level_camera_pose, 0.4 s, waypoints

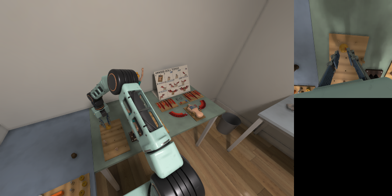R -316 700 521, 2 100 0, 71 -1 70, 31. Base. Camera 766, 0 64 77, 100 0 0
R421675380502600500571499570031 B500500500

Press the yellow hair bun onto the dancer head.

R421680380501600500571499570031
